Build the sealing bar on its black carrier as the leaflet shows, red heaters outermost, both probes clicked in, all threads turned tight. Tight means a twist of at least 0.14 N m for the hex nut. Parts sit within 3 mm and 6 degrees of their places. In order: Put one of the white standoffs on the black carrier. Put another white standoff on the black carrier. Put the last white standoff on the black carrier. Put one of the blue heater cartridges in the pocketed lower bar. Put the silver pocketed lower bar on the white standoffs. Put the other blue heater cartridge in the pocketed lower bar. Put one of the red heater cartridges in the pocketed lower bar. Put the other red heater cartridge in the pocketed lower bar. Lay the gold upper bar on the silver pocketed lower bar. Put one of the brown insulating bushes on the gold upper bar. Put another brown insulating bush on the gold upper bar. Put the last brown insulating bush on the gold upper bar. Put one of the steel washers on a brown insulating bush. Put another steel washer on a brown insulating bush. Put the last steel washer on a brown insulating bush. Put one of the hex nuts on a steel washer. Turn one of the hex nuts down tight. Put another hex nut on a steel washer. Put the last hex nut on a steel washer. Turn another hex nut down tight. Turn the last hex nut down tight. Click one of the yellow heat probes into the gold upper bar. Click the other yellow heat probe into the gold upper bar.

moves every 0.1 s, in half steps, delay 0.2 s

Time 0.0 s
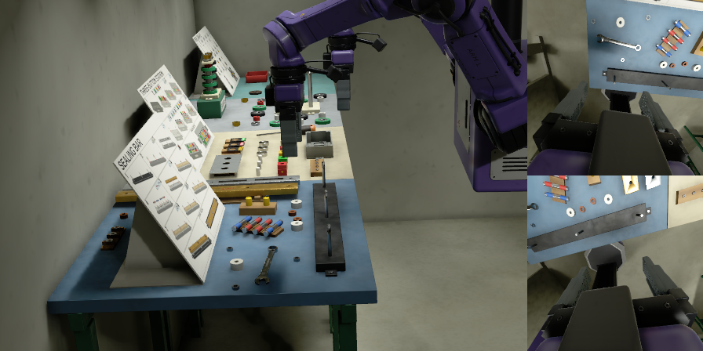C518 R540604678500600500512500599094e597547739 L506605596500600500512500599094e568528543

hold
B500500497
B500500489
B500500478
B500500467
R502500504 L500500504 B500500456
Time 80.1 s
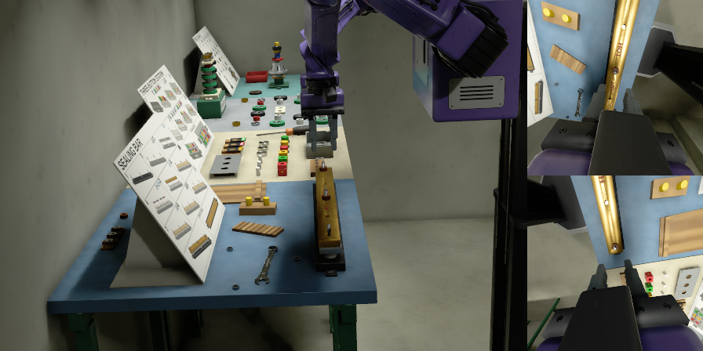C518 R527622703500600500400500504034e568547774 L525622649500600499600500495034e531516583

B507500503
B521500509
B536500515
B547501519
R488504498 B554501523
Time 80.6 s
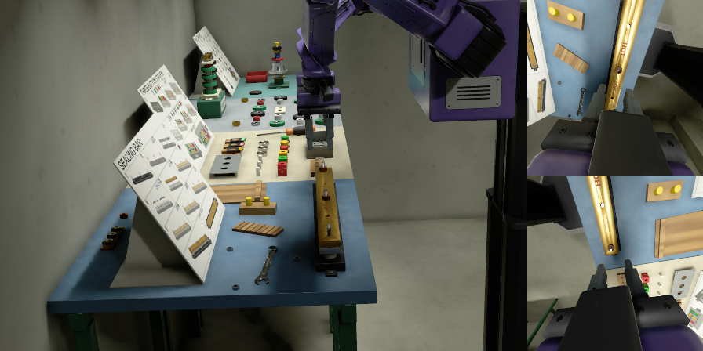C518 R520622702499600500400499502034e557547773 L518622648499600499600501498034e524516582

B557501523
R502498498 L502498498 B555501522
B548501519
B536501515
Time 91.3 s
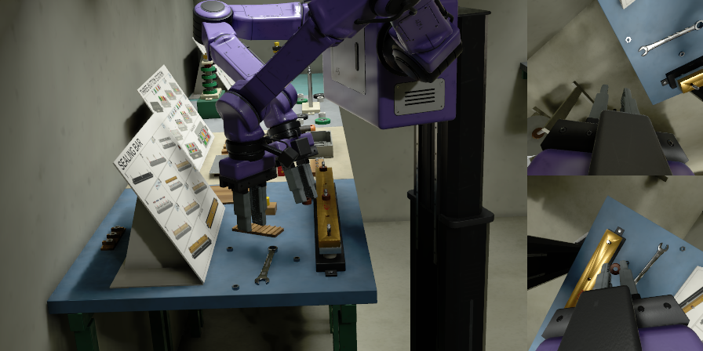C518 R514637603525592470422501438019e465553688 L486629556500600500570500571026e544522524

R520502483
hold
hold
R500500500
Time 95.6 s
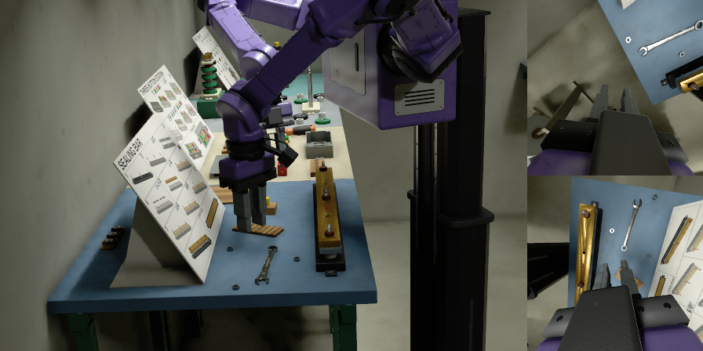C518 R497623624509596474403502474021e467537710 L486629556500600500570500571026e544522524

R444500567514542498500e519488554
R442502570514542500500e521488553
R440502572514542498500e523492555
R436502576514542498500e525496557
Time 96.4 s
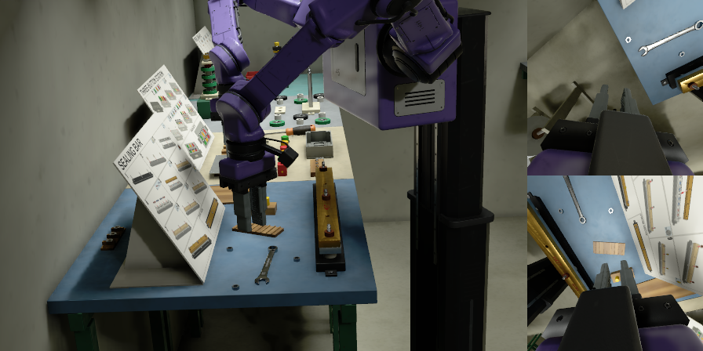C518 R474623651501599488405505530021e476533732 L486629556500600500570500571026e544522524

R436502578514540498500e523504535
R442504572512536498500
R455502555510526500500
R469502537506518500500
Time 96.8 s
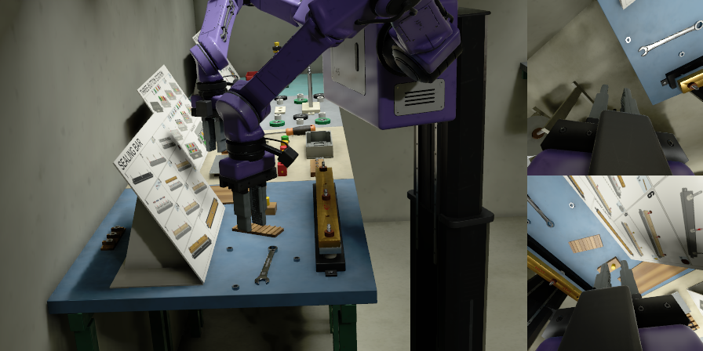C518 R460624667500600497418502557021e482534742 L486629556500600500570500571026e544522524

R484500518
hold
R500500500502500500500
hold
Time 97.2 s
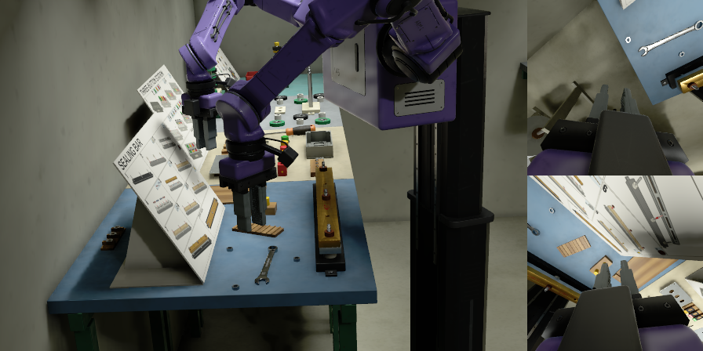C518 R456624672500600499423501564021e483534744 L486629556500600500570500571026e544522524

hold
Re500486492
Re501458476
Re505434460
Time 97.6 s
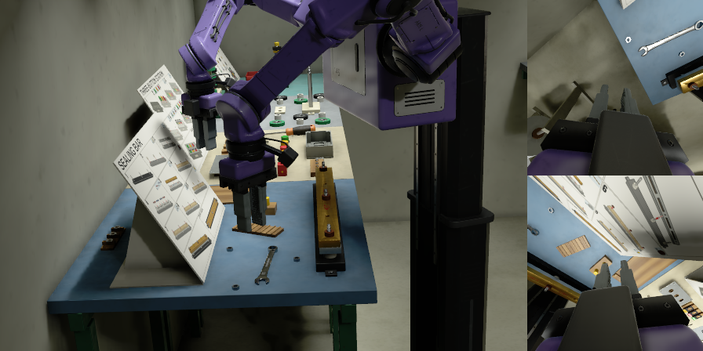C518 R456624672500600500423501564021e483534744 L486629556500600500570500571026e544522524

Re509424446
Re512422440
Re514426432
Re516430428
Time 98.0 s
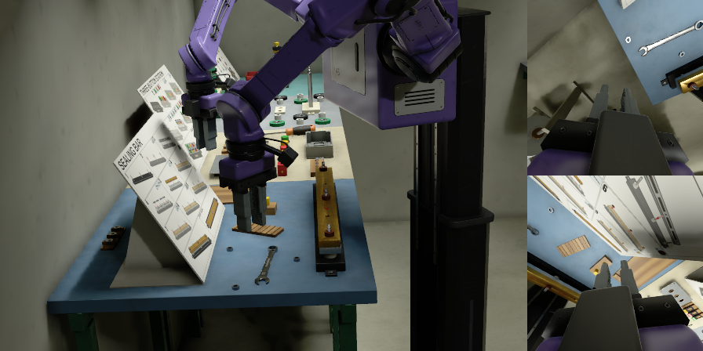C518 R456624672500600500423501563021e483524737 L486629556500600500570500571026e544522524

Re518442430
hold
Re505484478
hold
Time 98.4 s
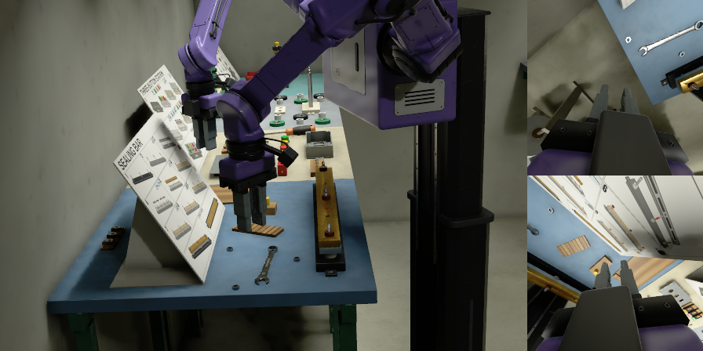C518 R456624672500600500423500564021e487510724 L486629556500600500570500571026e544522524

hold
hold
hold
B500500505
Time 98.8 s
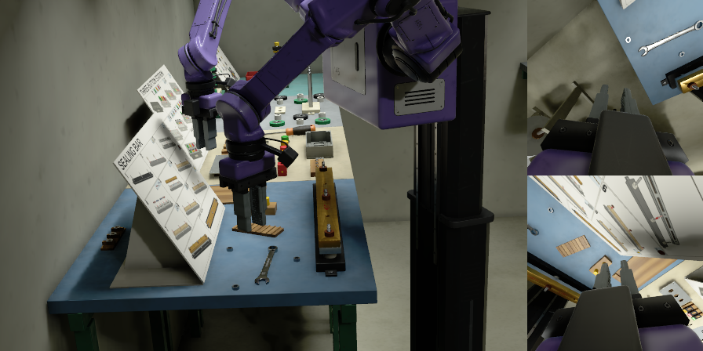C518 R456624672500600500423500564021e487508721 L486629556500600500570500571026e544522524

B500500516
B500500530
R500500496 L502500498500498500500 B500500543
L504500496 B500500554
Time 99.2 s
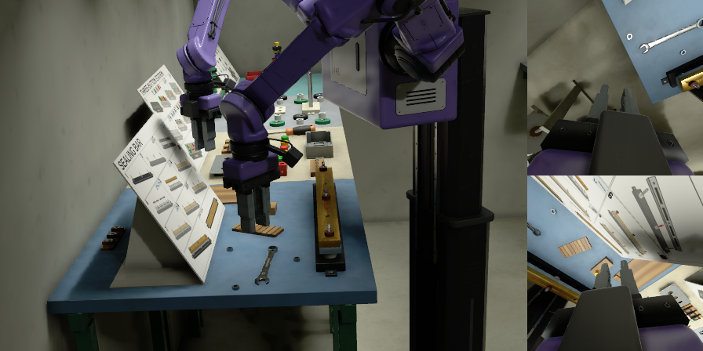C518 R455624669500600500421501561021e486508719 L488629553500600500568500573026e546522524

B500500563
B500500570
B500500574
B500500575
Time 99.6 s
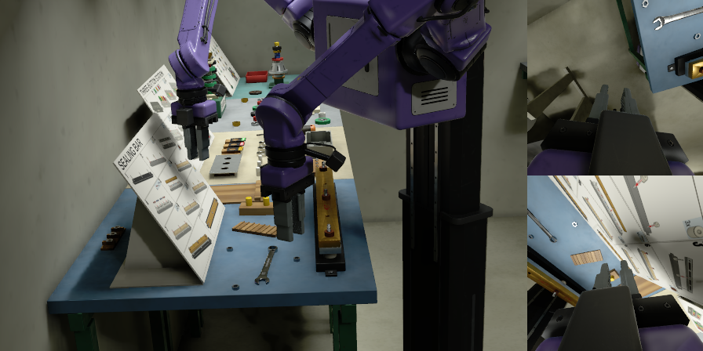C518 R453624645501600500410501544021e472508700 L509629539500600500552500586026e572522521

B500500573
B500500570
R500500500 B500500564
B500500555
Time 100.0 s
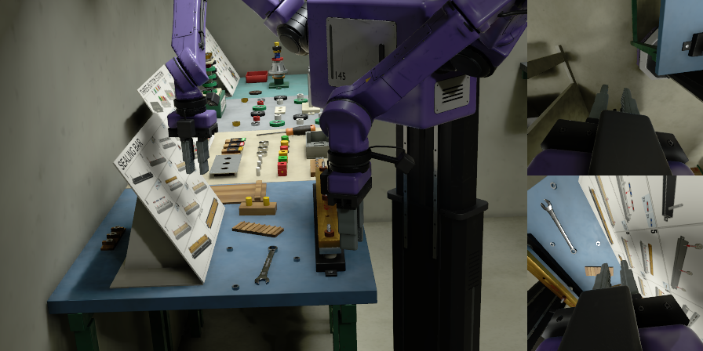C518 R456624622501600500403501526021e465508683 L531629529500600500534500594026e593522524

B500500545
B500500533
R498500502 B500500520
R498500504
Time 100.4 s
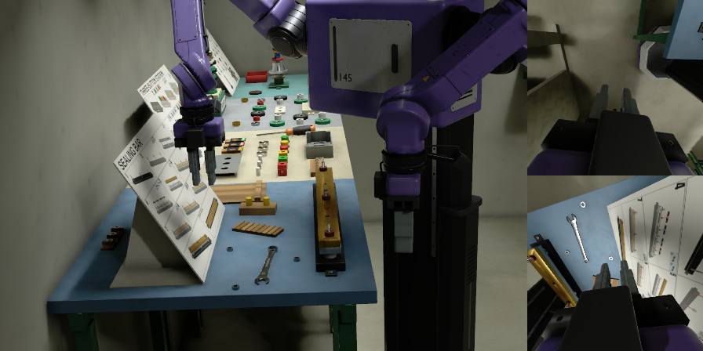C518 R461624605500600500401500510021e460508664 L550629524500600500519500598026e614522530

L496500502
hold
L498500500
hold
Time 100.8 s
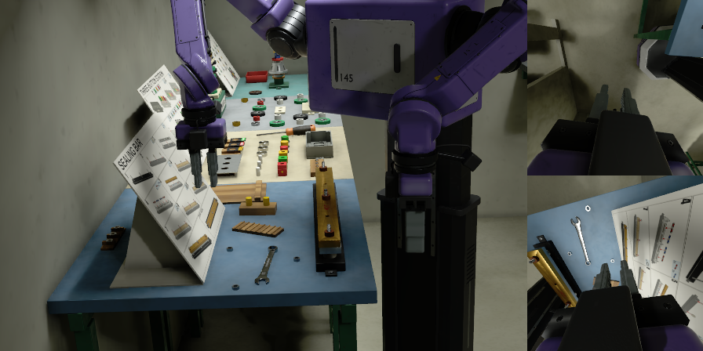C518 R462624603501600500400501508021e459508661 L552629524500600500517500599026e618522531

hold
hold
hold
R492490504
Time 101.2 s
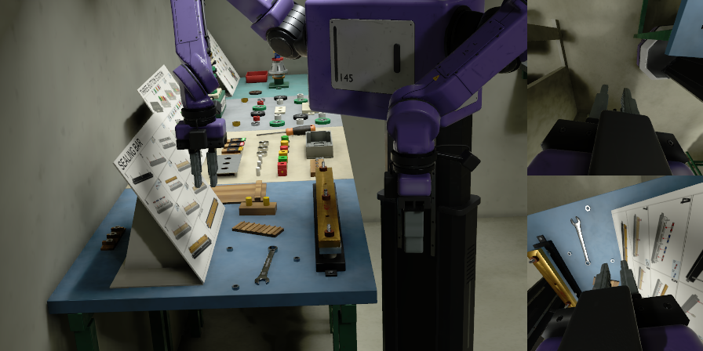C518 R462624603500600500400500508021e459508661 L552629524500600500517500599026e618522531

R480476507
R462452513
R444432517500498502500
R428418520
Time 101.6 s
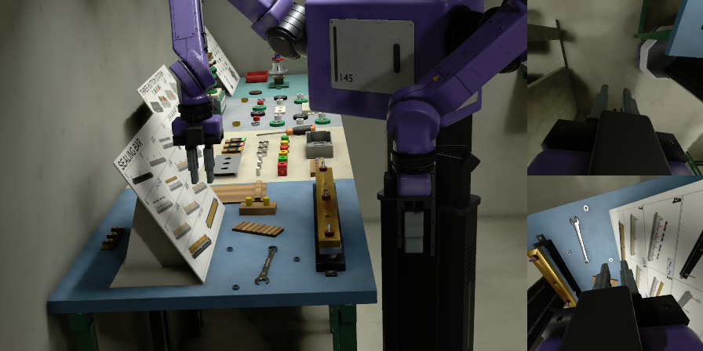C518 R459621604501600500400501508021e459508663 L552629524500600500517500599026e618522531

R416414520e500502568
R408414516502498500500
R402418513
R394432515
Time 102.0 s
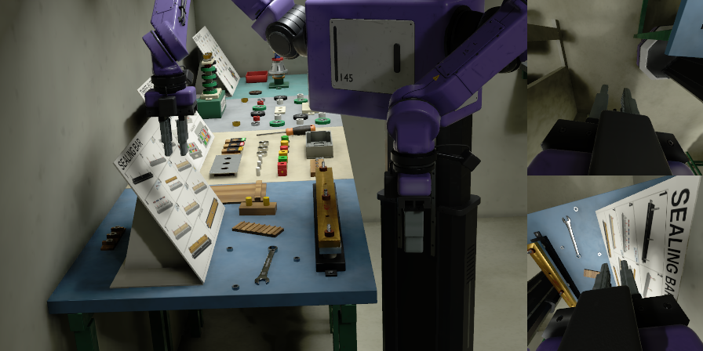C518 R443604607500600500400500507021e459507679 L552629524500600500517500599026e618522531

R388450521
R385480531500498500500e474530513
R387510541e468542513
R399546551e464548511
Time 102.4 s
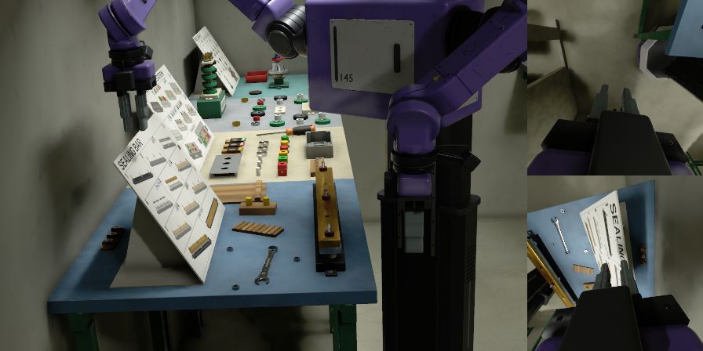C518 R425594610500600500400500507021e458509682 L552629524500600500517500599026e618522531

R413574552e466550509
R437596550e468550509
R457608545e470552509
R475616541e472550507
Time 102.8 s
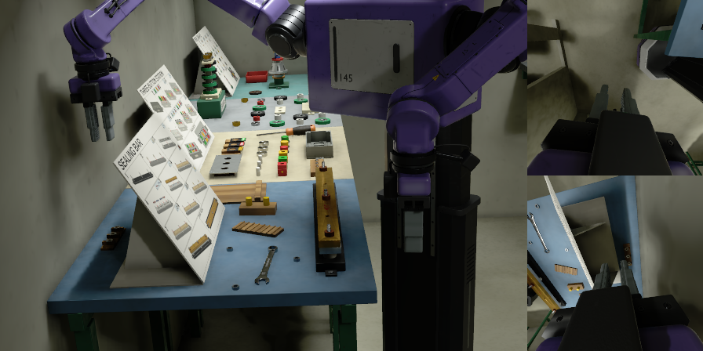C518 R406605620501600500400501506021e450520684 L552629524500600500517500599026e618522531

R485620538e474550503
R493624536e476550499
R497626534e478552495
R497624532e478554489
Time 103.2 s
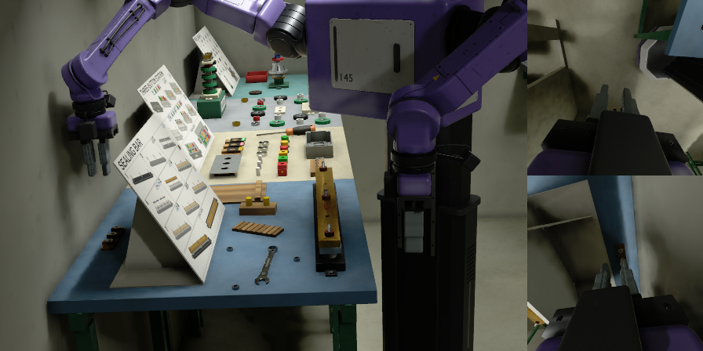C518 R402625627501600500400501506021e446527685 L552629524500600500517500599026e618522531

R497620530e480556485
R495610526500500502500e481554480
R495598520e483554478
R494574514
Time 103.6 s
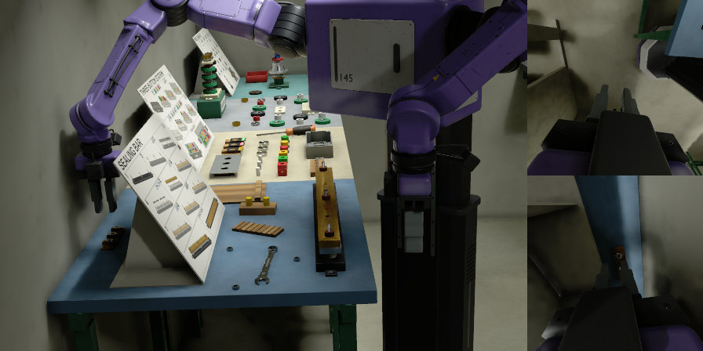C518 R401648633501600500400501506021e442538682 L552629524500600500517500599026e618522531

R496552508
R498526502
hold
hold
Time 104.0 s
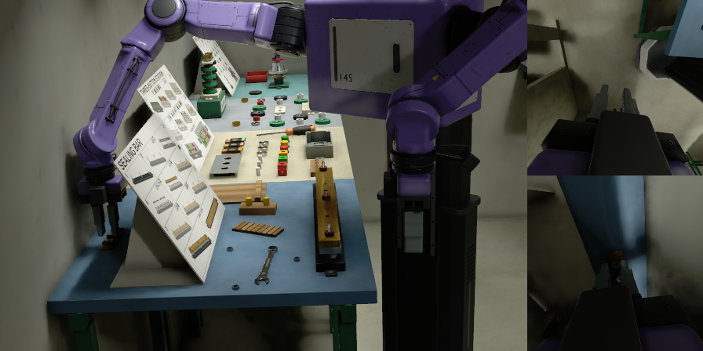C518 R400662636501600500400501506021e439547678 L552629524500600500517500599026e618522531

R500500500
hold
R500504502
R498508502
R498514504
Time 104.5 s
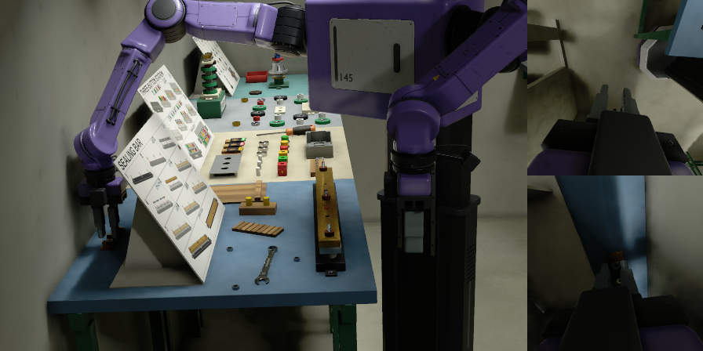C518 R400662636500600500400500506021e439547678 L552629524500600500517500599026e618522531

R498516502
R500514502
hold
hold
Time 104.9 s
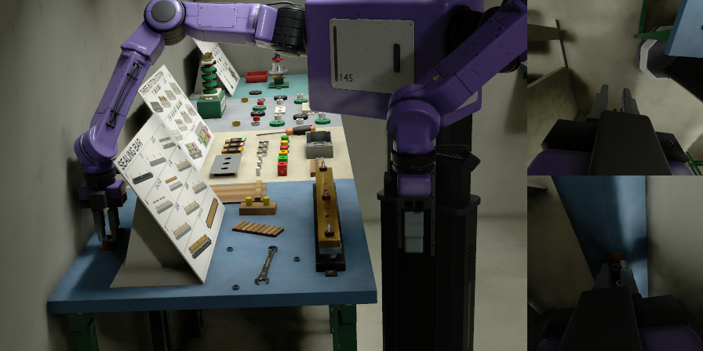C518 R400665636500600500400500506021e439549677 L552629524500600500517500599026e618522531

hold
R500502500500498500500
R500502500500498500492
hold
hold
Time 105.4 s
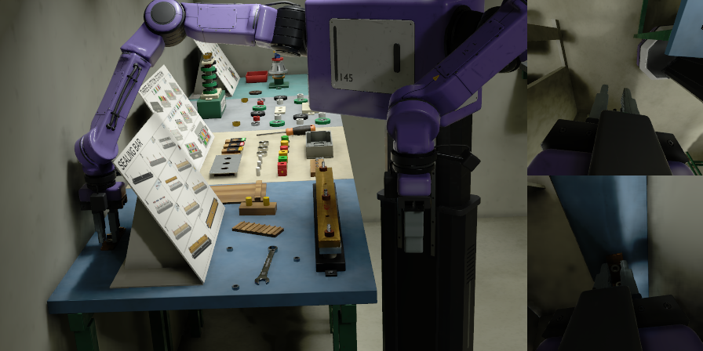C518 R400665636500600500400500506021e439549677 L552629524500600500517500599026e618522531

hold
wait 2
R502490500
R504472500
R506440494
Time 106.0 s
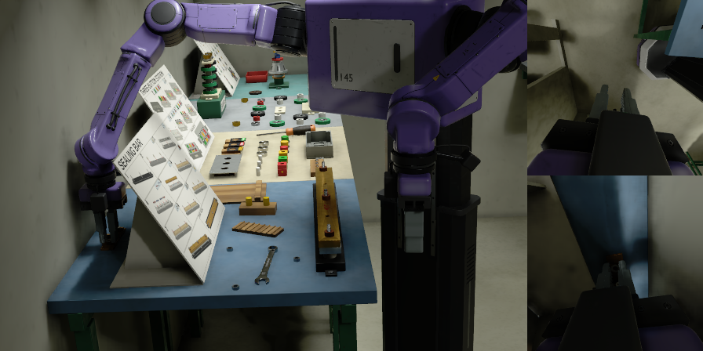C518 R400665636500600500400500505015e439548677 L552629524500600500517500599026e618522531

R508412490
R508390482e519444536
R507382478
R505378474500494500500
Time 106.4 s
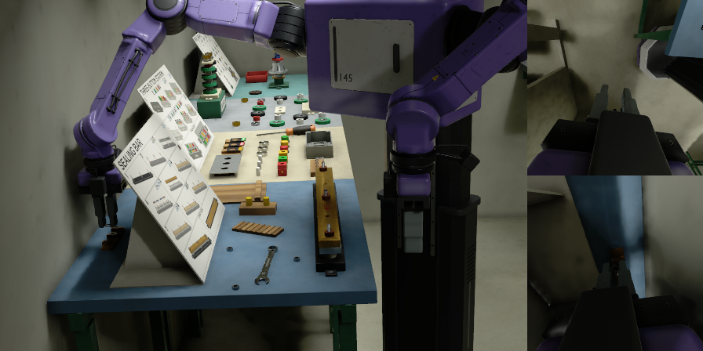C518 R401650634500600500400500505015e441539683 L552629524500600500517500599026e618522531

R503378470500490500500
R503376468502486500500e520454511
R505376468502484498500
R511378466502482498500
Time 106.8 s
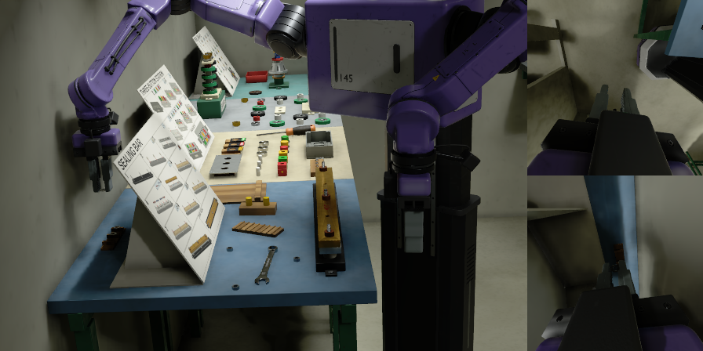C518 R402627629499600499400499500015e446529687 L552629524500600500517500599026e618522531

R521382463500482498500
R541390461500482500500e526456499
R561400458500482500500e528456501
R583420458502484500500e528458501
